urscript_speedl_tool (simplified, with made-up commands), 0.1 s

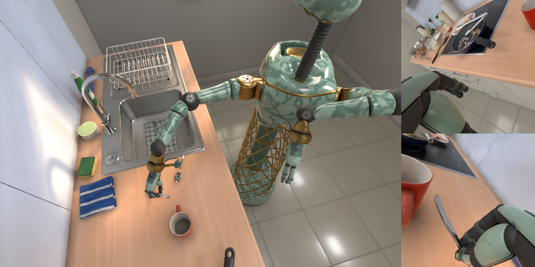R -200 789 246, 14 98 -17, -56 -6 -83, 2, tips 10 31 104, 15 46 106, 4 46 105. L 261 654 291, 0 100 0, 22 0 98, 81, tips 13 10 103, 18 -89 104, 3 -89 105. Camera 1771, -4 83 56, 100 4 0

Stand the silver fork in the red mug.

right: speedl(in_tool([0.043, -0.001, -0.069, -0.13, 0.65, 0.30]), a=5)
right: rq_move(255)
right: set_thumb([0.000, 0.000, 0.000])
right: set_index([0.000, 0.000, 0.000])
right: set_middle([0.000, 0.000, 0.000])
left: speedl(in_tool([0.000, 0.000, 0.000, 0.00, 0.00, 0.00]), a=5)
left: rq_move(0)
left: set_thumb([0.000, 0.000, 0.000])
left: set_index([0.000, 0.000, 0.000])
left: set_middle([0.000, 0.000, 0.000])
